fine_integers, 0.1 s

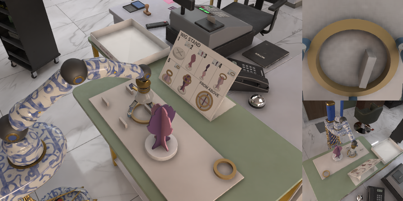R 620 -77 24, 0 0 -100, 94 -34 0, 142, tips 0 -81 146, 72 42 146, -67 40 146. Base. Camera 109 -873 1045, 40 58 -71, 81 -58 -2
62034,-7660,2364,25718,17987,-39,14210,0,-8135,14601,7223,4154,14607,-6746,3983,14623,0,0,0

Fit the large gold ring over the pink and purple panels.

62048,-7654,2435,25718,17986,-40,12812,0,-6923,14989,5529,3158,15105,-5152,2987,15101,-2,10,1
